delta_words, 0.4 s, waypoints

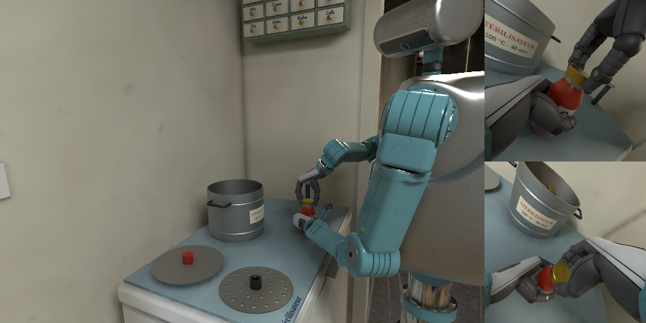R 234 368 1047, 0 100 0, -68 0 73, 36, tips 11 19 124, 25 69 125, 6 69 125. L 251 448 1068, 54 28 80, 83 0 -56, 22, tips 15 -27 122, 21 -66 123, 5 -63 124. Base. Camera 504, -1 19 98, 100 4 0

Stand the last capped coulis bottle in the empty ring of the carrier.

R right 0 tipaway 0 close 14t512525494i497488497m500488496 L right 1 down 1 away 1 ccw 1 open 4t500503500i500497500m500498500 B500500500
